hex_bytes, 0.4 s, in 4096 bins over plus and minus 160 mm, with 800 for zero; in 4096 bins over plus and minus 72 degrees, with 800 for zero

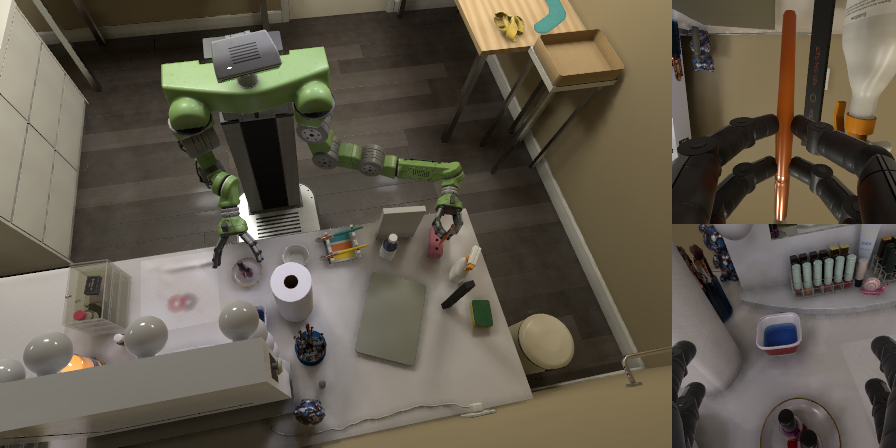R -282 1291 473, 15 51 -85, -99 12 -10, 126, tips 18 -74 147, 18 74 147, -18 74 147, -18 -74 147. L 437 1301 585, -19 5 -98, 98 3 -18, 6, tips 18 11 146, 18 -11 146, -18 -11 146, -18 11 146. Base. Camera 1472, 3 90 43, 100 -3 0

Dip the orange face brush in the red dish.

8007FB8028008008000008008008008008008008008008008008008004006F89B083999A5E5FFF800800800800800800800800800800800800801804800
